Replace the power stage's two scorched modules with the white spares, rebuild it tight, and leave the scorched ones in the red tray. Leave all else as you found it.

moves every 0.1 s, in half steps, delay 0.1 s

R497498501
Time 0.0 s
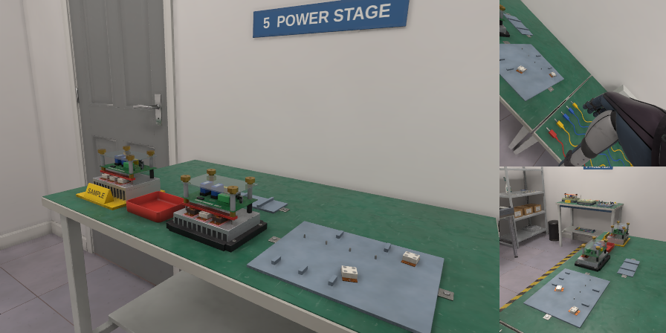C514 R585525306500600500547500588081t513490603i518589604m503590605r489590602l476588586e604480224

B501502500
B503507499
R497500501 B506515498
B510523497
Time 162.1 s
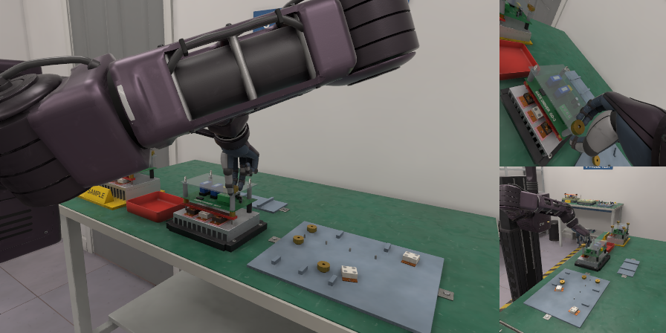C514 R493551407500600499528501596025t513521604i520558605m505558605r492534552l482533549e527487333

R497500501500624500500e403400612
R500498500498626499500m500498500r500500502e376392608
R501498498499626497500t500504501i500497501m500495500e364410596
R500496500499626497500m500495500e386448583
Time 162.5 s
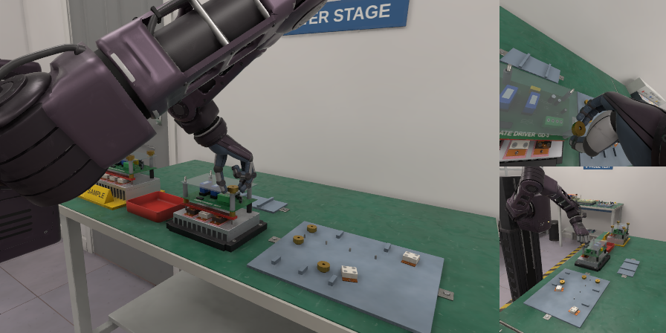C514 R493551407499600500594501535024t513521604i520558605m505557605r492534555l482533550e511471354

R497498501501598498500t500504500i500496500m500496500e421478558
R497498501500554500500i500499499m500499499
R500500500500490500500t501509497i500496498m500497498r500500499l500500499
R500498500500430500500t502515495i499494498m499494497r500500497l500500498
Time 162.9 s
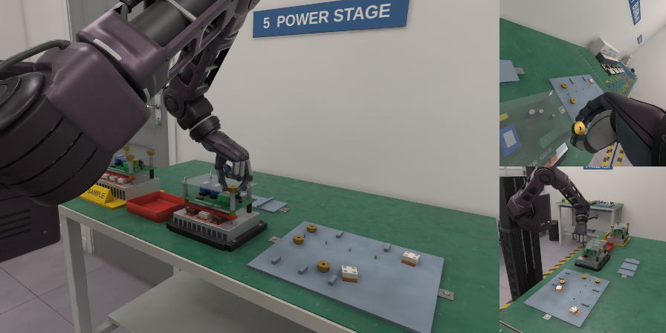C514 R493551407500600500598500481018t512523605i520554605m505553605r492534555l482533550e495464365

R500498500500392500500l501500498e542486441
R500498500499378502500t502516495i499495499m500494498r500500498l501500498e576510422
R498500499499374502500t501517494i499493498r500500498l501500498e614554402
R497500501500374500500t501519493i499492497m500493497r500500498l500500498e634598387
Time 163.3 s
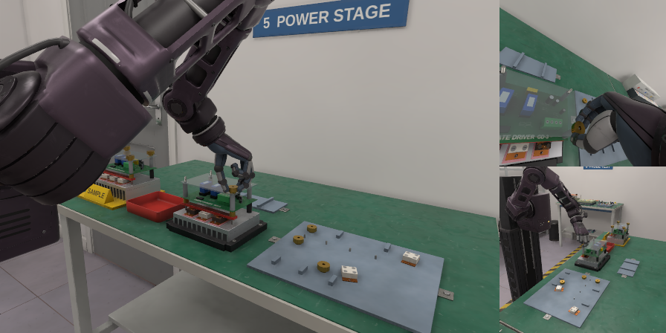C514 R493551407500600500587501549014t513526604i519553605m505551604r492534552l483533548e503463356

R500498500503376499500t501518494r499500498l500500498e619616382
R500498500501376498500i499491497m500491496r499500498l500500498
R500500500500386500500m500492497r500500498
R497500501500400500500t499518493r500501498l500501498
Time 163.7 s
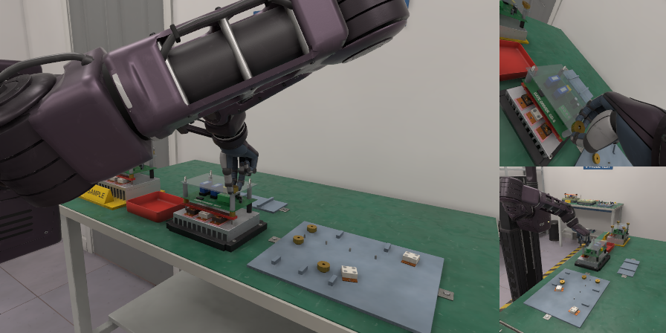C514 R493551407500600499532500595014t514526604i519553604m505551604r492534550l482533545e524481335

R497498501500414500500e511518469
R497498501500418500500
R499500502500418500500
R500500500502416501500i499490497r500501499l500501499
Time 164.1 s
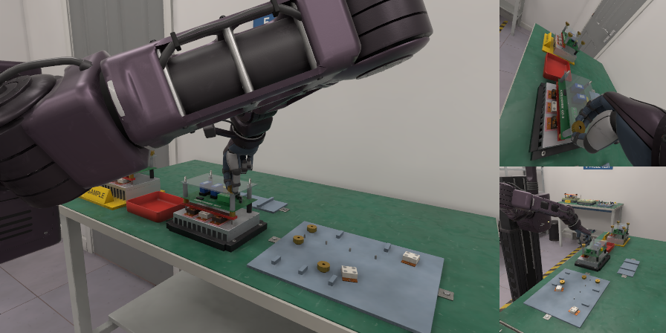C514 R493551407501600499464501593013t513526604i519553604m505552605r492535548l482534544e527486328

R498500499500406500500
R498500499500392500500
R497500501500380500500e497544572
R497498501500374500500
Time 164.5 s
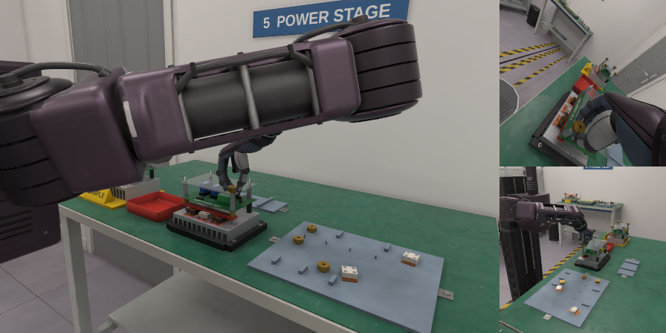C514 R493551407500600500415500552013t512527604i520554605m505552605r492535547l482535543e530497332

R496498500500402500500
R497498498500448500500
hold
Rt499511497i499493498m500494497r500501499
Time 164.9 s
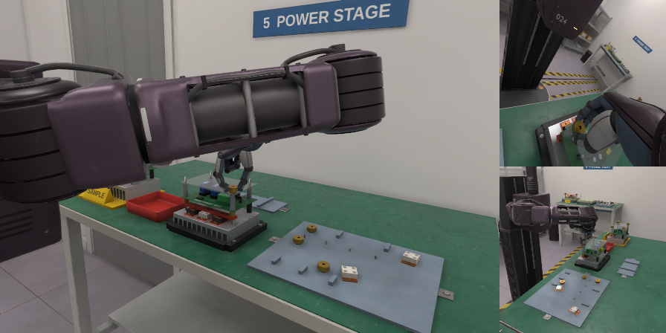C514 R493551407499600500400499501013t512527604i520553605m505552605r492535547l482535543e528502345

Rt500512496m500493497
Rt500510498i499495499m500495498
R498500499501498498500t501503499i500499499m500498499r500499500
R498500499500508500500t501499500i500501500m500501500r500499501
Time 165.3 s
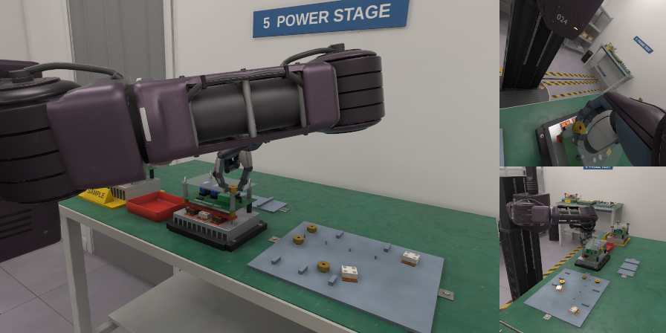C514 R493551407500600500400500500014t511526604i520553605m506552605r492536546l482535543e528502345

R498500499500548500500t500497499i500503500m500503500e510486459
R500500500500592500500i500504500m500504500
R499498497501618498500t500498500
R498498499500620500500e504454426
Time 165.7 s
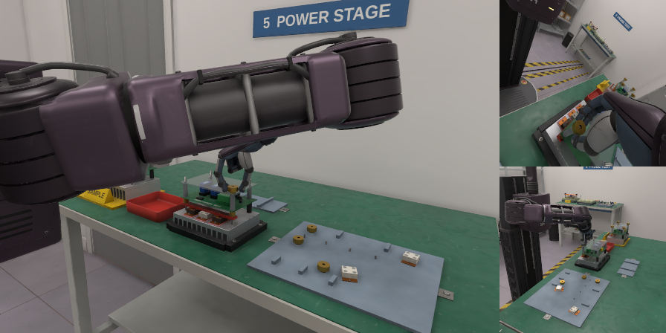C514 R494551407500600500408500539021t511523603i520557605m506556605r492535547l482535543e529499339

R496496500502604501500e490432450
R495498501502588501500m500501500
R496498500500580500500t501499500i500499500r500499503l500499501e479438488
R496498500499578502500i500500501l500498504e490470494
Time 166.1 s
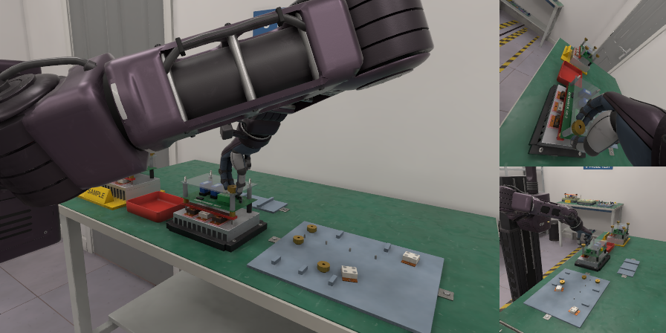C514 R493551407501600500447500585023t511522604i520558604m506557605r492535547l482535543e528488329

R497498501499578502500r500499506l500499503e503504499
R497500501502580501500l501499505e510530511
R501500503501594498500
R499498502501612498500r500500502l500500503
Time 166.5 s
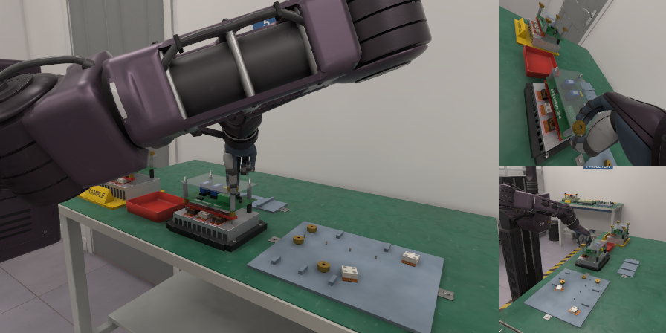C514 R493551407500600499504501600024t512521604i520558605m506558605r492534554l482533548e528487329

R497496505503620499500t501499501e462460591
R495498504502624501500l500500501e430424607
R497500501500624500500e397398611
R498498499498624499500t500504500i500496500m500497500e372396606
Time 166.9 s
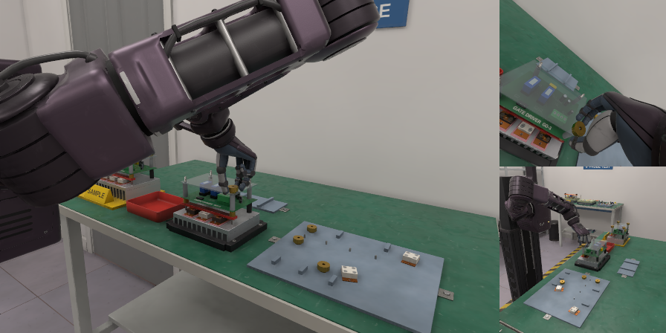C514 R493551407499600500567501574025t512520605i520558605m506558605r492534555l482533550e521480344

R501496498499626497500t500506500i500494500m500495500e367416596
R500496500499624497500t500506500e390454579
R499498502498590499500t500503499i499498499m500499500e432484553
Rt502510497i499496499m500497499r500500499l500500499
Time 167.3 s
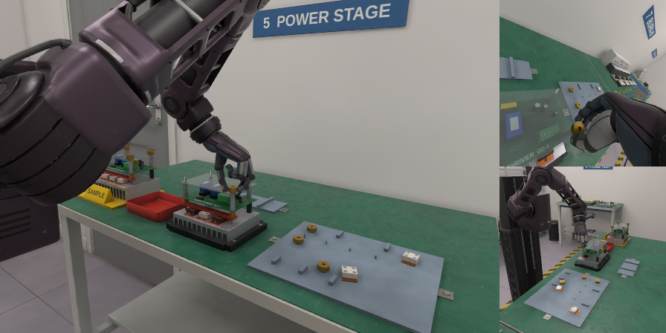C514 R493551407500600500600500491017t511524605i520553606m506554605r492534555l482533550e498465362

R500500500500476500500t503518494i499492497m499494497r500500497l501500498
R501498498501420498500t504521493i499491497m499492497
R500498500500386500500t504522492i499490497m499492497l501500498
R500498500500376500500i498490497m500494498r500500498l500500498e585518415
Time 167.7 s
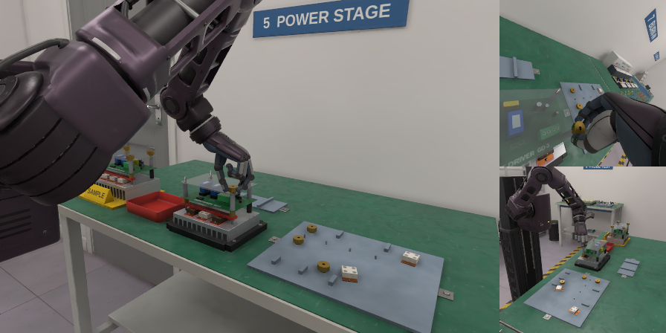C514 R493551407500600500599500514014t512525604i520552605m505551604r492534553l483533548e497463362

R497498501499376502500r500500498l500500498e620562399
R497500501500374500500t502520493r500500498l500500498e633602386
R499498502502374501500t502518494r500500498l500500498e614614382
R500498500500376500500t501517495i499490497m500495498r499500498
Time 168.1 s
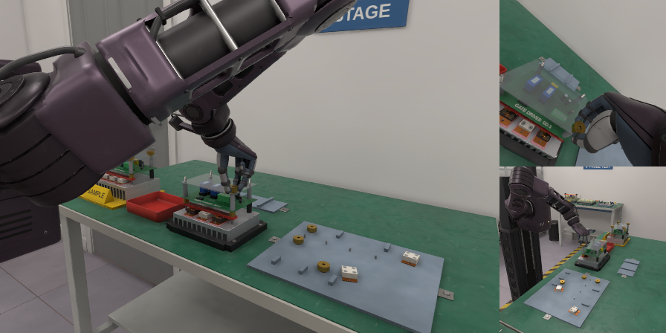C514 R493551407500600499556501583013t512526604i520553605m505551604r492534550l482533546e517473345

R500500500500388500500t501515495i499491497l500501498
R497500501502404501500t500514495i499492497m500496498r500501499
R497500501502414501500t500511497i499493498m500497499r500501499
R500500500502418501500i499492498r500501499l500501499
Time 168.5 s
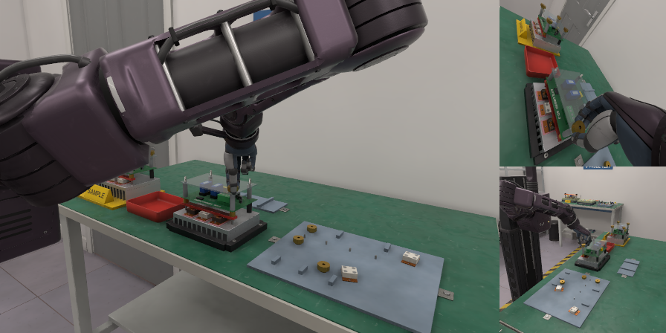C514 R493551407500600499487501599014t512526604i520553605m505552605r492534548l482534543e526484329

R499498502501418498500t501514495i498490497m500495498r500501499
R497500501501416498500
R498500499500404500500t500513496i498491497r500501499l500501500
R498500499500388500500
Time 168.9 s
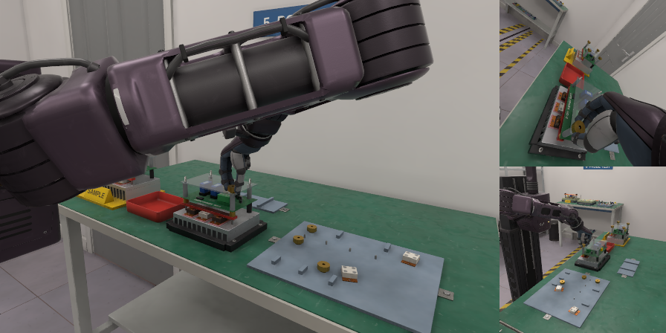C514 R493551407501600500437501578014t512526604i520553606m505552605r492535547l482535543e529491329

R498500499500378500500t500514495i498489496
R497500501500378500500t500512496i499491497e483526588
R497498501500410500500t501505499i500496499m500498499
Rt501499500i500501500m500501500
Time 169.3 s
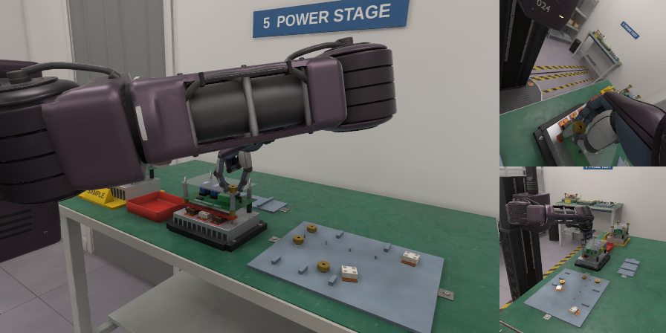C514 R493551407500600500400500510014t511526604i520553605m505553605r492536547l482535543e529500341

R499500497501524498500t500498500i500503500m500503500
R499500497501580498500t500496500i500505500m500505500
R499500497500614500500i500504500e517472412
R497498498500624500500
